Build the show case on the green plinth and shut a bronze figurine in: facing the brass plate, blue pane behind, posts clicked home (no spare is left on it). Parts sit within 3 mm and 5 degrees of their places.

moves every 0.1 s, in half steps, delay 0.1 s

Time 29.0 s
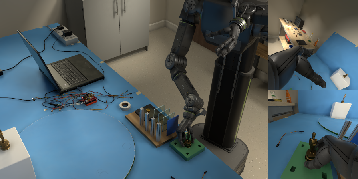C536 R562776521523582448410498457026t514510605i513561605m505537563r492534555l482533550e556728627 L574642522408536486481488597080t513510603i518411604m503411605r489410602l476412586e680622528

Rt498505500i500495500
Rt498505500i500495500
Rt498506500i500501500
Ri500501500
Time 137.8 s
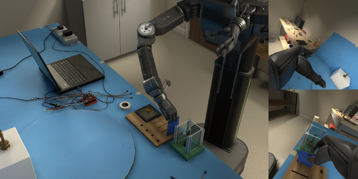C536 R546755542526595517549502413007t512525605i513554605m506536562r492534555l482532550e515683622 L574642521408536486481488597080t513510603i518411604m503411605r489410602l476412586e680622528

hold
Rt500504500i500497500
Rt500506500i500495500
Rt500506500
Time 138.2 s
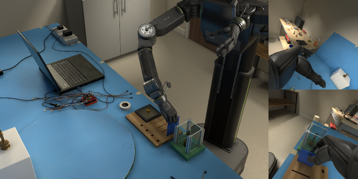C536 R546757542526595517548502413006t512526605i513553605m506536562r492534555l482532550e516684621 L574642522408536486481488597080t513510603i518411604m503411605r489410602l476412586e680622528

Rt500506500i501495500
Rt500506500i501495500
Rt500506500i501495500
Ri500495499
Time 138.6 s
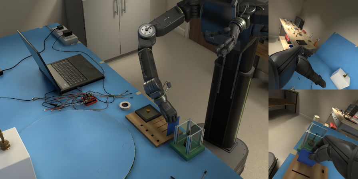C536 R547757542526595517548502413000t513533605i514548606m506536562r492534555l482532550e516684621 L574642522408536486481488597080t513510603i518411604m503411605r489410602l476412586e680622528

Rt500505498
Rt501509496i501491496m500500498r500500498l501501498
Rt501510495m500500497
Rt501511496i502489496r500500497
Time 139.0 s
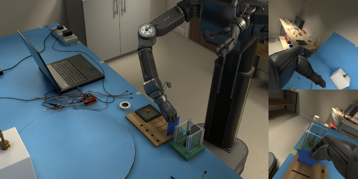C536 R546757542526595517548502413000t512534605i514546606m506536562r492534555l482533550e516684621 L574642522408536486481488597080t513510603i518411604m503411605r489410602l476412586e680622528

Ri502490497m500500497l501500498
Rm500500497r500500498
R500488503r500500498l500500498
R500470503m500500497r500500498l500500498
R500438503
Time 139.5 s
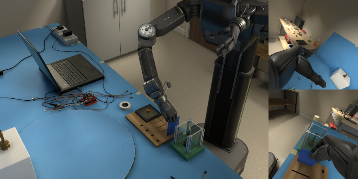C536 R547757542526595517548502413000t512535605i514546606m506536557r492534552l483533547e516684621 L574642522408536486481488597080t513510603i518411604m503411605r489410602l476412586e680622528

R502404501m500500497r500500498l500500498e480440507
R500376500500502500500e476420512
R502362501502504501500e479410512
R502368497501512506500t502510497m500501499r500501498l500501499
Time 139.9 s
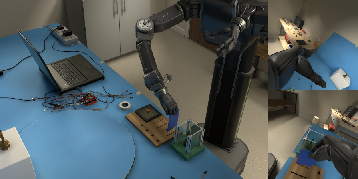C536 R546744542526595516548502412000t512535605i514546606m506536554r492534549l482533545e513675623 L574642522408536486481488597080t513510603i518411604m503411605r489410602l476412586e680622528

R506386492502524511500
R507414488503536517500
R509438484501542518500
R510456483502542521500e526400474
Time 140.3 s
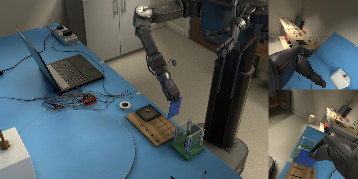C536 R547724541522596514537505407000t512535605i514546606m506537553r492534548l482534544e511659625 L574642522408536486481488597080t513510603i518411604m503411605r489410602l476412586e680621528

R510468483502542521500r499501499l500501499e538402466
R507476483502544521500e544410463
R507480483502544521500e543436462
R509484481501544523500e543450462
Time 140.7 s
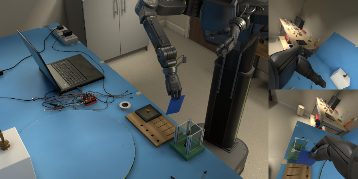C536 R548718537513598511513509401000t512535605i514546606m506537553r491535547l482535543e516643620 L574642522408536486481488597080t513510603i518411604m503411605r489410602l476412586e680622528

R509488481501544523500e538472461
R510490480499546522500e536484462
R510490480499546519500t503511496r500501500e527504463
R509490477497546518500e522520464
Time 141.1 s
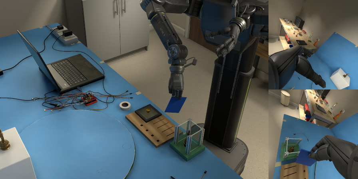C536 R549716534504599510486510401000t512535605i514546606m506537553r491535547l482535543e522636614 L574642522408536486481488597080t513510603i518411604m503411605r489410602l476412586e680622528

R509492477498546516500e520530463
R509496477497548515500e528526458
R509496474495548511500
R510498473492548507500
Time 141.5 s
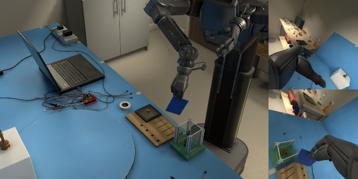C536 R550715530497600509460507409000t513535605i514546606m506537553r491536547l482535543e526640608 L574642522408536486481488597080t513510603i518411604m503411605r489410602l476412586e680622528

R510500470489548502500
R510502470487546498500
R509506467481544491500
R509508467478540489500
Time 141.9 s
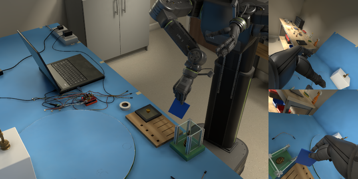C536 R552715524497600504434501425000t513535605i514546606m506537553r491536547l482535543e533643600 L574642521408536486481488597080t513510603i518411604m503411605r489410602l476412586e680622528

R509512467475538484500e517524480
R508518469475536484500
R507528470475532484500
R507528478482526487500e508542486
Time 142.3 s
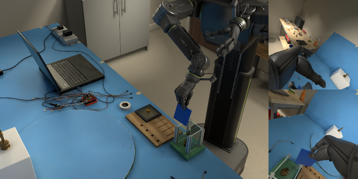C536 R553717518505600492420499440000t513535605i514546606m506537553r491536547l482535543e535646598 L574642522408536486481488597080t513510603i518411604m503411605r489410602l476412586e680622528

R504520488e503532492
Re500520497
hold
R499498504497500500500
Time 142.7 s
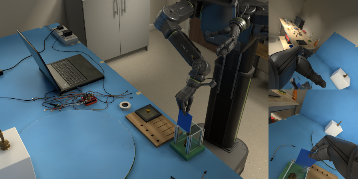C536 R554721514509598484414500449000t513535605i514546606m506537553r491536547l482535543e536651596 L574642521408536486481488597080t513510603i518411604m503411605r489410602l476412586e680622528

hold
hold
R500498503
hold
